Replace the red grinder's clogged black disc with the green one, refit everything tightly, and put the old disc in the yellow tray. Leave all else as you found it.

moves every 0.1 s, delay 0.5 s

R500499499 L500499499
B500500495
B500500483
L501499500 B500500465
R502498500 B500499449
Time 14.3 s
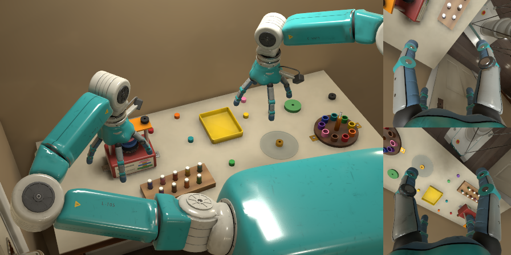C545 R544730508499600500402499480126t500427623i572500623m500572623r428500623e608660478 L452736462500600500598500522126t500573623i573500623m500427623r427500623e425696396

B500498439
L501499502 B500497432
B500495432
R500499499 B500493437
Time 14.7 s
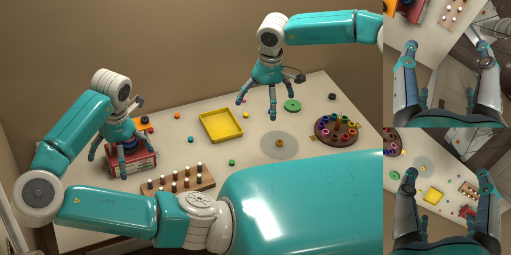C545 R550730509499600500401499486126t500427623i572500623m500572623r428500623e611660476 L455736469500600500599500515126t500573623i573500623m500427623r427500623e424696403

B500491448
B500489462
B500488479
L499498498 B503487494
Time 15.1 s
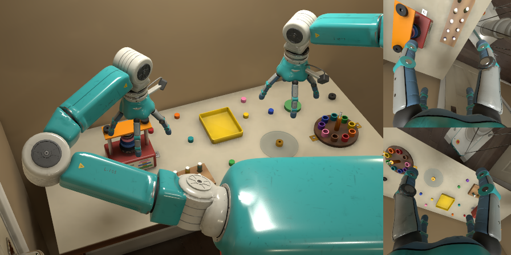C545 R567730511499600500400499503126t500427623i572500623m500572623r428500623e622660467 L466736488500600500600500498126t500573623i573500623m500427623r427500623e424696431

R498498498 L498498496 B509486509
B517486532
B524487558
L499500501 B529489581
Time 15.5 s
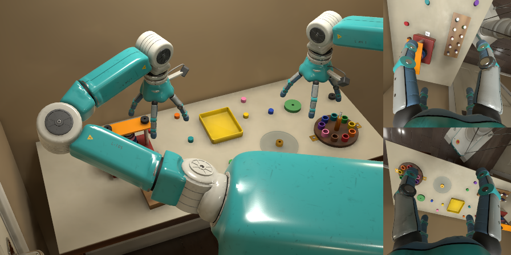C545 R577730510499600500401499514126t500427623i572500623m500572623r428500623e627659460 L475736499500600500599500487126t500573623i573500623m500427623r427500623e426696446

R498499499 L498499498 B533491594
B536494598
R499499501 B537496600
B536498598
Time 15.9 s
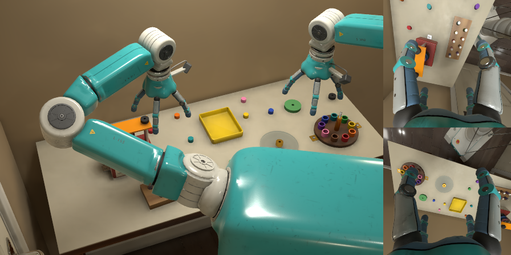C545 R576730516499600500401499512126t500427623i572500623m500572623r428500623e627660467 L474736502500600500599500489126t500573623i573500623m500427623r427500623e426696448

B533500586
B527503565
L500499501 B520505544
B512506520
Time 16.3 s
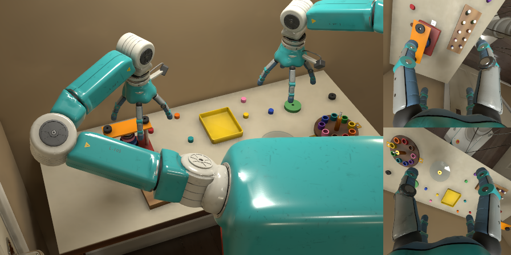C545 R556730529499600500400499492126t500427623i572500623m500572623r428500623e616660491 L459736494500600500600500509126t500573623i573500623m500427623r427500623e424696432

R502498499 L501498500
hold
hold
hold
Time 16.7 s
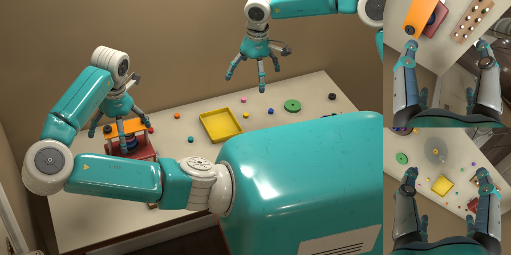C545 R536730535500600500404500472126t500427623i572500623m500572623r428500623e602660510 L448736482500600500596500529126t500573623i573500623m500427623r427500623e426696414

hold
L501499499
hold
hold
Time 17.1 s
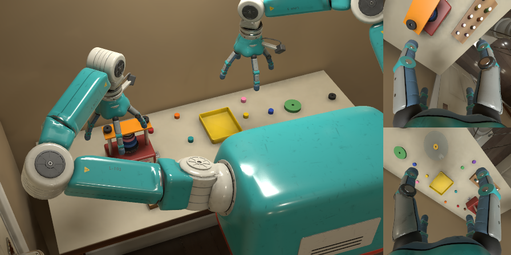C545 R536730536499600500404499472126t500427623i572500623m500572623r428500623e602660512 L447736483500600500596500530126t500573623i573500623m500427623r427500623e426696415

hold
L500499500500501500500t500499500i499500500m500501500r501500500 B500500500
L499499502500506500500t500491500i491500500m500509500r509500500
L497500507500513500500t500488500i488500500m500512500r512500500
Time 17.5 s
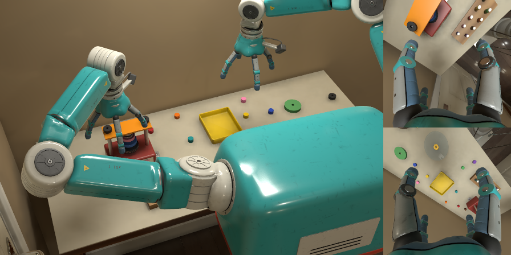C545 R536730537499600500404499472126t500427623i572500623m500572623r428500623e602660512 L448736484500600500596500529126t500573623i573500623m500427623r427500623e425696416

L494503514500526500500t500489500i489500500m500511500r511500500
L491506521500538500500t500492500i489500500m500511500r511500500
L487512533500548500500t500494500i489500500m500511500r511500500
L483517543500553500500t500495500i489500500m500511500r511500500
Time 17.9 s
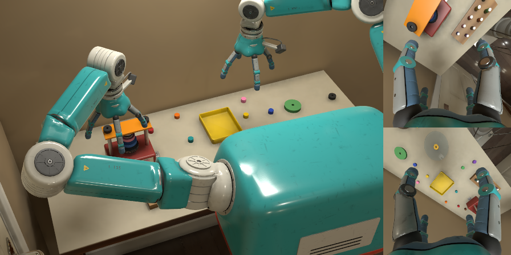C545 R536730537499600500404499472126t500427623i572500623m500572623r428500623e602660512 L447736484500600500597500525126t500570623i570500623m500430623r430500623e425696417

L481519546501552500500t500495500i489500500m500511500r511500500
L483519541501546500500t500494500i489500500m500511500r511500500e500516536
L488516529501534500500t500492500i489500500m500511500r511500500
L493512518501522500500t500491500i488500500m500512500r512500500
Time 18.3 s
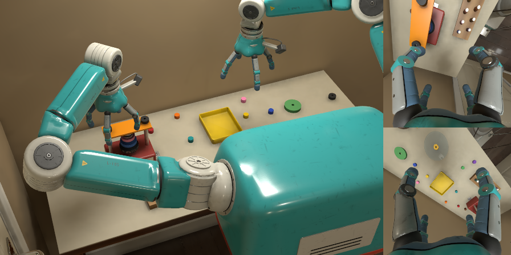C545 R536730537499600500404499472126t500427623i572500623m500572623r428500623e602660512 L443739494500600500596500473099t500557624i555500624m500445624r445500624e423700426

L497510508500511500500t500491500i488500500m500512500r512500500
L499507502t500492500i488500500m500512500r512500500
L500504500t500489500i494500500m500506500r506500500
L500502499t500488500i494500500m500506500r506500500
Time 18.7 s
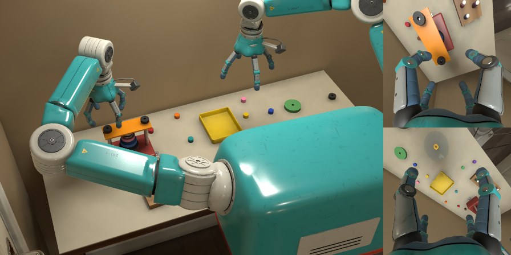C545 R536730537499600500404499472126t500427623i572500623m500572623r428500623e602660512 L436748511500600500560500420079t500550624i543500624m500457624r457500624e422708441

Lt500487500i496500500m500504500r504500500
Lt500495498i490500497m500510497r510500497
Lt500484493i474500488m500526488r526500488
Lt500495499i494500498m500506498r506500498
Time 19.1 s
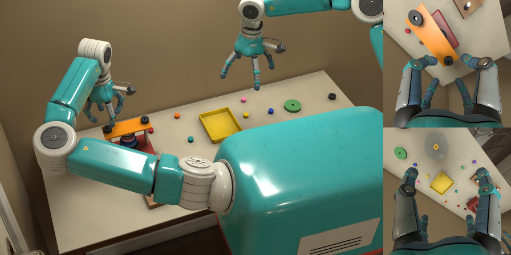C545 R536730537499600500404499472126t500427623i572500623m500572623r428500623e602660512 L435752514500600500552499414056t500539624i530500624m500470624r470500624e422710444

Lt500488497i488500495m500512495r512500495
Lt500505504i514500506m500486506r486500506
L501498498
hold
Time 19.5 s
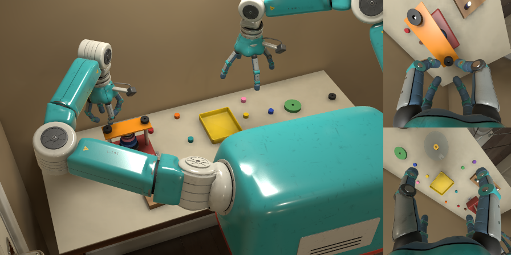C545 R536730537499600500404499472126t500427623i572500623m500572623r428500623e602660512 L435752514500600500552499415032t500526621i519500621m500481621r481500621e422710443

hold
L500498499t500501500
hold
hold
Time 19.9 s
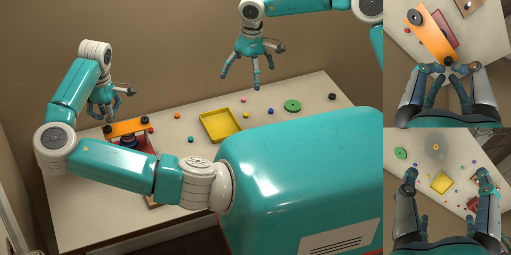C545 R536730537499600500404499472126t500427623i572500623m500572623r428500623e602660512 L435752513500600500552499415029t500523623i520500622m500480622r480500622e422710443

L500503499501502501500
L500510498501505501500
L500517498500509500500
L499520498500511499500
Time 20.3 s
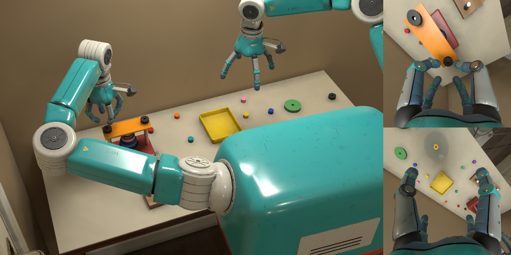C545 R536730537499600500404499472126t500427623i572500623m500572623r428500623e602660512 L435752513500600500552499415038t500525623i526500623m500474623r474500623e422710443

L500519498500512500500
L500515499500511500500
L501509500500509500500
L500506499500506500500
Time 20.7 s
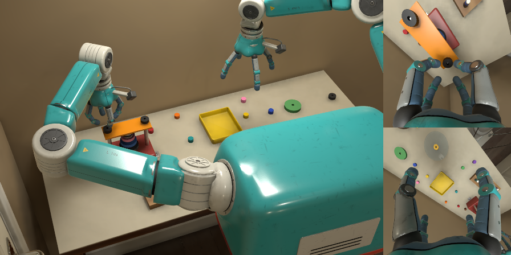C545 R536730537499600500404499472126t500427623i572500623m500572623r428500623e602660512 L435756513500600500545500411038t500525623i526500623m500474623r474500623e422711442

L500503499500503500500
L500502499
hold
hold
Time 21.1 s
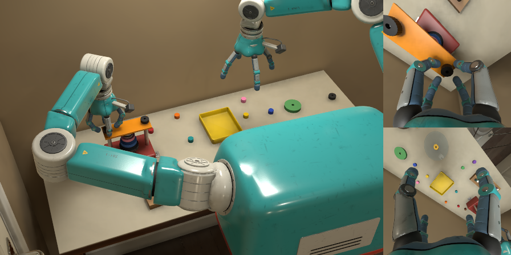C545 R536730537499600500404499472126t500427623i572500623m500572623r428500623e602660512 L435763513500600500531500405038t500526623i526500623m500474623r474500623e422714442

L500498499500501500500t500495500i495500500m500504500r505500500
L500496499t500494500m500505500
Lt500494500i494500500m500505500r506500500
Lt500494500i494500500m500505500r506500500
Li495500500m500505500r505500500
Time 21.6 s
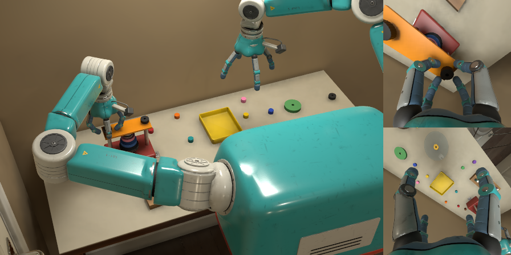C545 R536730537499600500404499472126t500427623i572500623m500572623r428500623e602660512 L435765513500600500528500404038t500526623i526500623m500475623r474500623e421714442

L500498500500495500500t500496498i494500497m500506497r506500497
L500498500500475500500t500489494i485500492m500515492r515500492
L500498499500454500500t500487493i482500490m500518491r518500490
L500498499500444500500t500486492i480500489m500519490r519500489
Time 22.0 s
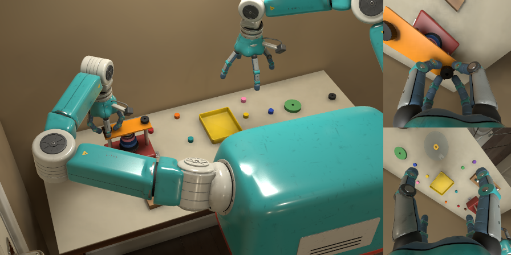C545 R536730537499600500404499472126t500427623i572500623m500572623r428500623e602660512 L435764513500600500527500404027t500519623i521500623m500479623r479500623e421714441

L500497499500441500500t500481489i474500484m500525485r525500484
L500497499500441500500i474500483m500525484r526500484
L500497499500442500500t500481489i473500483m500526484e501495501
L500497499500441500500i474500483m500525484
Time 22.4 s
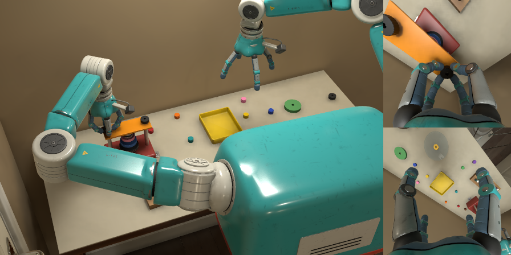C545 R536730537499600500404499472126t500427623i572500623m500572623r428500623e602660512 L435764513500600500550500413020t500516623i517500622m500483622r483500622e421714442

L500497499500441500500m500525485r525500484
L500497499500441500500t500482489i475500484m500524485
L500497499499442500500
L500497499499442500500m500524486r524501485
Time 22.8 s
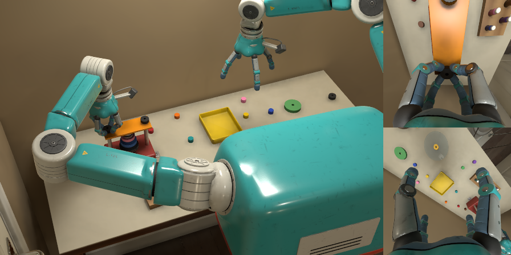C545 R536730537499600500404499472126t500427623i572500623m500572623r428500623e602660512 L435764513500600500598500483018t500516622i516500622m500484622r484500622e422713441

L500497499500442500500
L500497499500441501500
L500497499500441500500t500484491i477501487m500522487r522501487
L500497499500441500500t500487493i481501490m500518490r518501490e500496499
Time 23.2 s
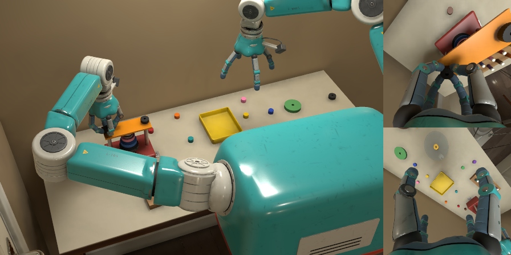C545 R536730537499600500404499472126t500427623i572500623m500572623r428500623e602660512 L435764513500600500576500565018t500516622i516500622m500484622r484500622e422713441

L500497499500441500500t500489494i484501492m500515492r516501492
L500497499499441500500t500490495i486501493m500513493r514501493
L500498499499441500500t500491496i488501494m500512494r512501494
L501498499500442500500t500492496i489501495m500510495r511501495
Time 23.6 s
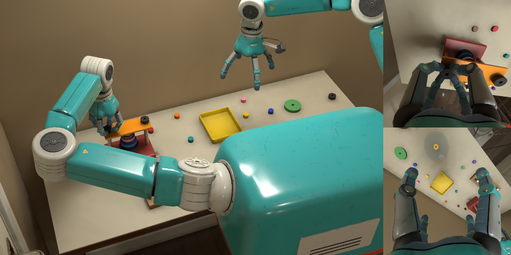C545 R536730537499600500404499472126t500427623i572500623m500572623r428500623e602660512 L435764513500600500500500600018t500516622i516500622m500484622r484500622e422712441

L501497499500441500500i490501495r510501495
L500498499500442500500t500493497i490501496m500509496r509501496
L501498499500442500500t500495498i493501497m500506497r507501497e501495501
L501498499500441500500t500498499i497500499m500502499r502500499
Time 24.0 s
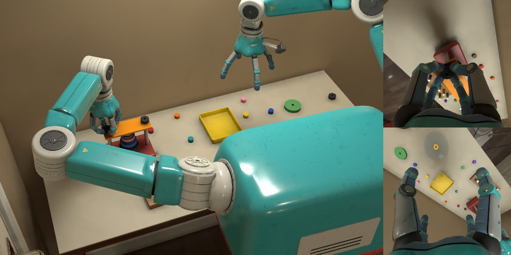C545 R536730537500600500404499472126t500427623i572500623m500572623r428500623e602659512 L435764513500600500417500555019t500516622i516500622m500483622r484500623e422711441

L500498499500449500500t500501500i501500500m500499500r499500500
L501498499500489499500t500502500i502500500m500498500r498500500
L501498499500532500500t500503500i503500500m500497500r497500500
L500499499500552500500t500503500i503500500m500496500r497500500
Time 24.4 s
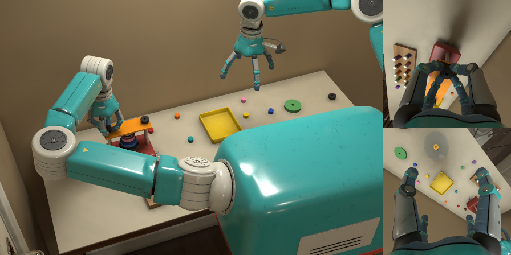C545 R536730537499600500404499472126t500427623i572500623m500572623r428500623e602660512 L435764513500600500402500482020t500516623i517500623m500483622r483500623e422710441

L500499499500556500500t500503500i503500500m500498500r497500500
L500499499500557500500t500503500i503500500m500498500r497500500
L500499499500557500500
L500498500501557500500
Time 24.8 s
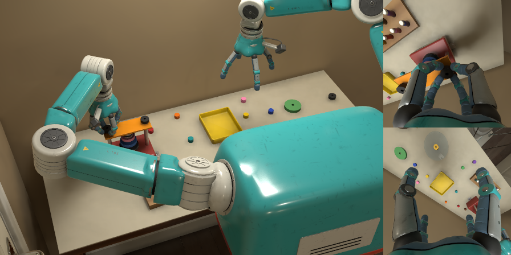C545 R536730537499600500404499472126t500427623i572500623m500572623r428500623e602660512 L435764513500600500416500446024t500518623i519500623m500481623r481500623e422710441

L500498500501557500500e500498499
L501499499501557500500
L501498499500556500500
L500499499500556501500m500499500
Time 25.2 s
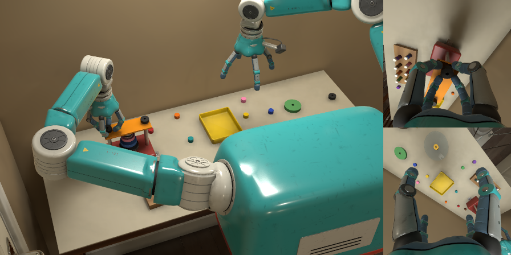C545 R536730537499600500404499472126t500427623i572500623m500572623r428500623e602660512 L435764513500600500403500526030t500522623i522500623m500478623r478500623e422711441

L500499499501557500500
L501499499501557500500
L500498499500556500500
L500498499500557500500
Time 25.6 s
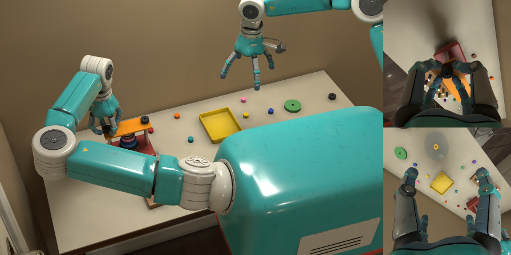C545 R536730537499600500404499472126t500427623i572500623m500572623r428500623e602659512 L435764513500600500456500590032t500523623i523500623m500478623r477500623e422711441

L500499500501557500500
L501499499501557500500e500499499
L501499499500556500500
L500498499500556500500
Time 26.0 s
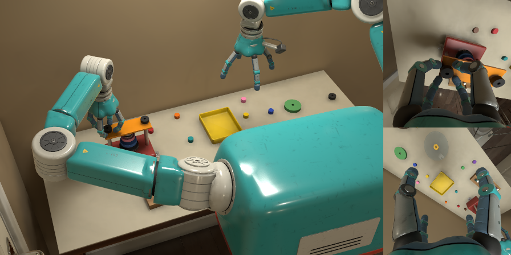C545 R536730537499600500404499472126t500427623i572500623m500572623r428500623e602660512 L435764513500600500538500593033t500523623i523500623m500477623r477500623e422713441

L500498500500557500500
L500499499500557500500
L500499499501556500500t500496500i496500500m500503500r504500500
L500498499501557500500t500495500i495500500m500504500r505500500
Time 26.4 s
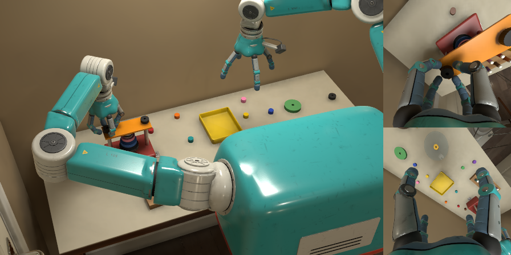C545 R536730537499600500404499472126t500427623i572500623m500572623r428500623e602660512 L435764512500600500594500533033t500523623i523500623m500477623r477500623e422713441

L500498499500553500500t500495500
L501499500500533500500t500496500i495500500m500504500r505500500e500499500
L500499500500512500500i497500500m500504500r503500500
Lt500495498i493500497m500506498r507500497
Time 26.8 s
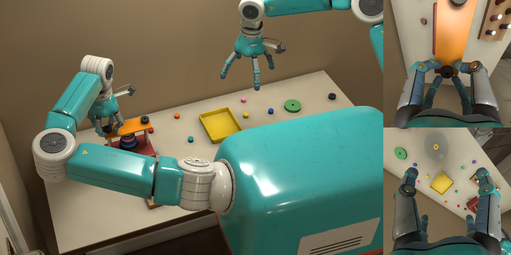C545 R536730537499600500404499472126t500427623i572500623m500572623r428500623e602660512 L435764513500600500582500443032t500522623i522500623m500477623r478500623e421714441

Lt500486492i481500489m500518490r519500489
L500499499500496500500t500482489i474500484m500524485r525500484
L500498499500475501500t500484491i477500486m500520488r522500487
L500498500500454501500t500486492i478500487m500519489r521500488
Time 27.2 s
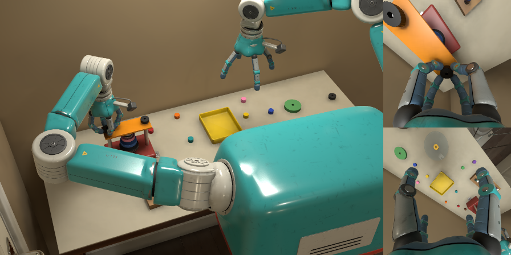C545 R536730537499600500404499472126t500427623i572500623m500572623r428500623e602659512 L435764513500600500544500410023t500517623i518500623m500481623r482500623e421714441

L500498500500444500500r520500488
L500498500501442500500i479500488
L500498500500441500500
L500498500500441500500
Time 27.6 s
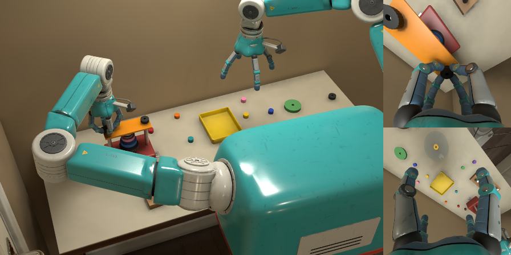C545 R536730537499600500404499472126t500427623i572500623m500572623r428500623e602659512 L435764513500600500549500413018t500515622i516500622m500484622r484500622e422714442

L499498500500441500500e501494500
L499498499500441500500
L500498499500442500500i480500488m500518490
L500498499500442500500
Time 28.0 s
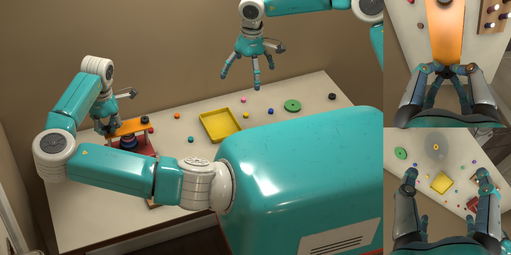C545 R536730537499600500404499472126t500427623i572500623m500572623r428500623e602659512 L435764513500600500599500489019t500516622i516500622m500484622r484500622e422714442

L500498499500441500500
L500498499499441500500
L500498499499441500500
L500498499500441500500
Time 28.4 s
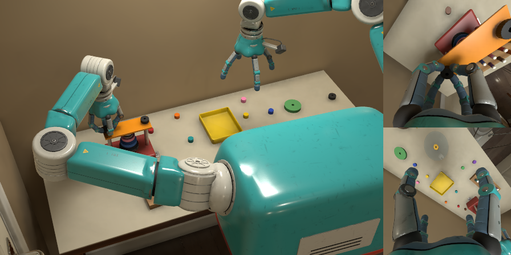C545 R536730537499600500404499472126t500427623i572500623m500572623r428500623e602660512 L435764513500600500580500561019t500516622i516500622m500484622r484500622e422712441

L500498499500442500500
L500498499500441500500
L500498499499441500500
L500498499500441500500
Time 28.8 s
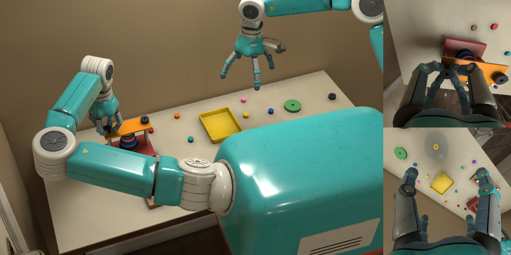C545 R536730537499600500404499472126t500427623i572500623m500572623r428500623e602660512 L435764513500600500505500600019t500516622i516500622m500484622r484500622e422712442

L500498499500442500500e500496499
L500498499500442500500
L500498499500441500500
L501498499500441500500t500490495i484500492m500514493r515500492
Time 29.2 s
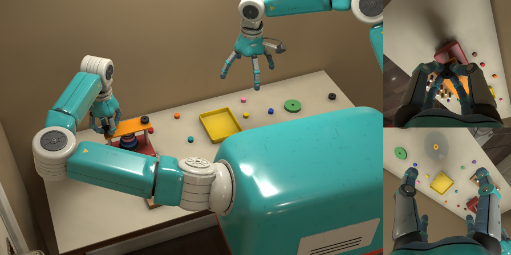C545 R536730537499600500404499472126t500427623i572500623m500572623r428500623e602660512 L435764513500600500426500568019t500515622i516500622m500483622r484500622e422712441

L500498499500441499500t500496499i494500498m500505498r505500498
L500498500500449499500t500501500i501500500m500499500r499500500
L500498500500490500500t500502500i502500500m500498500r498500500
L501499500500533500500t500503500i503500500m500497500r497500500
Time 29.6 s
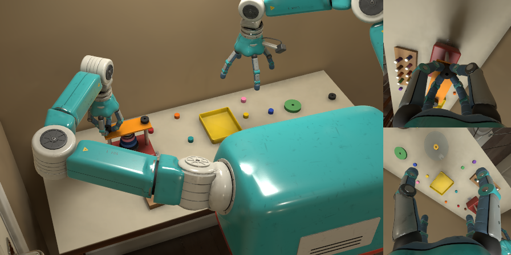C545 R536730537499600500404499472126t500427623i572500623m500572623r428500623e602659512 L435764513500600500401500487019t500515622i516500622m500483622r484500622e422711441

L501499499500554500500t500503500m500497500r497500500e500500499
L500499499500559500500t500502499i502500499
L500498499500559500500t500502500i502500500m500499500r498500500
L500498499500558500500t500502500i502500500m500499500r498500500
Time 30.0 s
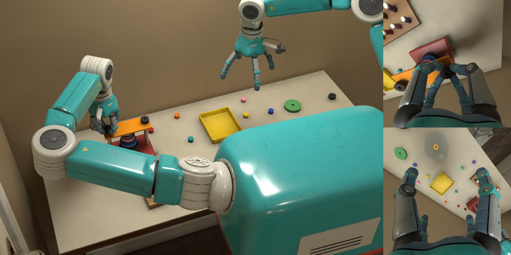C545 R536730537499600500404499472126t500427623i572500623m500572623r428500623e602659512 L435763513500600500436500423022t500517623i518500623m500482622r483500623e422711441

L500499499501558500500t500502501i502500501m500498501r498500501
L501499499501559500500
L501499499501559500500t500501500r498500500e500499499
L500498500501559500500t500501500i501500500r499500500
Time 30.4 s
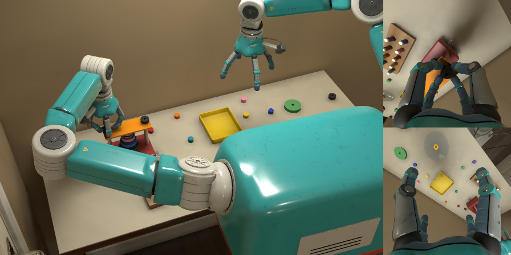C545 R536730537499600500404499472126t500427623i572500623m500572623r428500623e602660512 L435764513500600500400500491028t500520622i520500622m500479622r480500622e422711441

L500498500500558501500
L500499499500559501500
L500499499501559500500
L500498499500559500500
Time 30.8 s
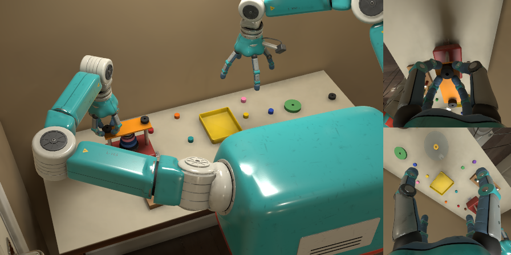C545 R536730537499600500404499472126t500427623i572500623m500572623r428500623e602660512 L435764513500600500429500570031t500522623i522500623m500478623r478500623e422712441

L501499499500558500500
L501499500500558500500e500499500
L500498499500558500500
L500498499500558500500
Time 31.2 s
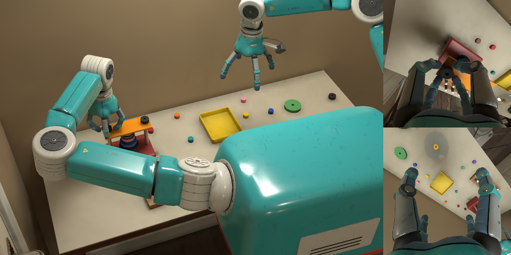C545 R536730537499600500404499472126t500427623i572500623m500572623r428500623e602660512 L434764513500600500520500598032t500523623i523500623m500477623r477500623e422712441

L500499499500559500500
L500499500501559500500
L500499499500558500500
L501499499500558500500t500496500i496500500m500504500r504500500
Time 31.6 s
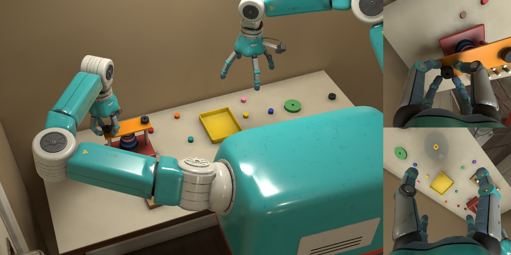C545 R536730537499600500404499472126t500427623i572500623m500572623r428500623e602659512 L435764513499600500582500558032t500523623i523500623m500477623r477500623e422712442

L501498500500559500500t500495500i495500500m500505500r505500500
L500498499500555500500t500495500i495500500m500505500r505500500e500499499
L500499499500534500500t500499500i499500500m500501500r501500500
L500498499500513500500t500495498i493500497m500507497r507500497
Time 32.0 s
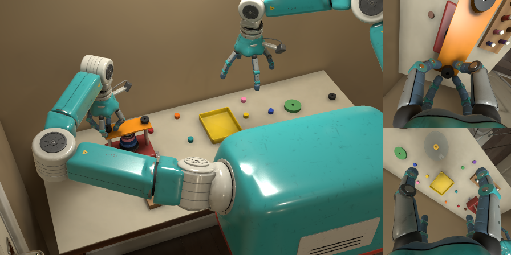C545 R536730537499600500404499472126t500427623i572500623m500572623r428500623e602659512 L434764513500600500597501475032t500523623i523500623m500477623r477500623e422714441

Lt500490495i485500493m500515493r515500493
Lt500491496i487500494m500513494r513500494
L500498499501495500500t500490495i484500492m500515492r514500493
L500498499501475500500
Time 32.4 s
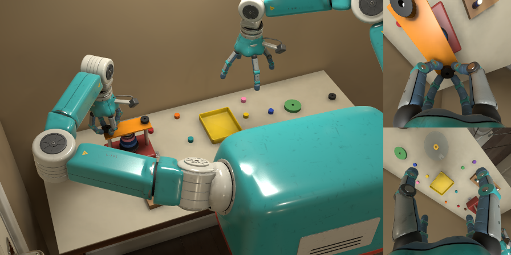C545 R536730537499600500404499472126t500427623i572500623m500572623r428500623e602660512 L435764513500600500549500413024t500518623i519500623m500481623r481500623e422714442

L500498499500454500500m500514493
L500498499499444500500
L501498499500441500500
L500498499500441500500
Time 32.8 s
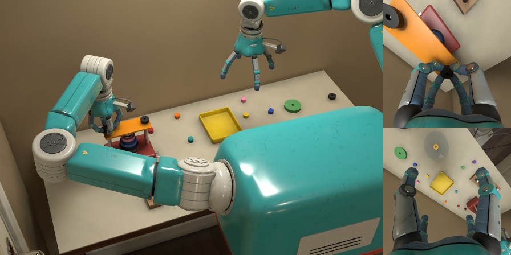C545 R536730537499600500404499472126t500427623i572500623m500572623r428500623e602660512 L435764513500600500545500411020t500517622i517500622m500484622r484500622e422714441

L500498499500441500500
L500498500500442500500e500497499
L500498500500442500500
L500498499500441500500i486500493
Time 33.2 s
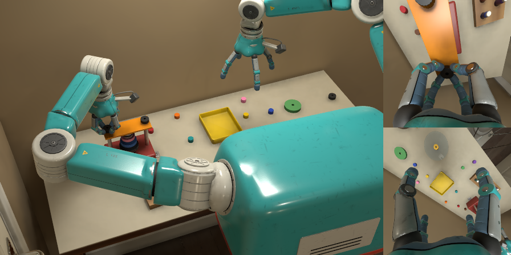C545 R536730537499600500404499472126t500427623i572500623m500572623r428500623e602660512 L435764513500600500591500458019t500517622i517500622m500484622r484500622e422714441

L500498499500441500500t500489495i483500492m500516492r516500492
L500498500500441500500t500490495i485500492m500514493r514500493
L500498499500441500500
L500498499500442500500i485500492m500515492r515500492e501495501
